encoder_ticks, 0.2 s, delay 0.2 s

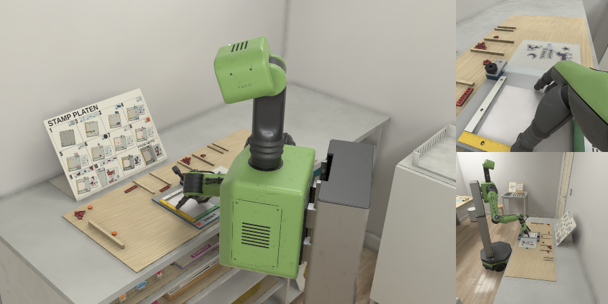R joints -12 47 103 -88 142, 394 -532 34, 51 -22 -83, -47 -88 -6, 68, tips 15 -10 124, 15 103 125, 6 43 74, -10 40 66. Torso joints 720. Base. Camera -107 891 1067, 22 -84 -49, -96 -26 2
1914,2579,3219,1051,3669,68,15,-10,124,15,103,125,6,43,74,-10,40,66,720,0,0,2048

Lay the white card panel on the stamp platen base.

1905,2596,3247,1033,3691,68,15,-9,124,15,103,125,6,44,74,-10,40,66,720,0,0,2048
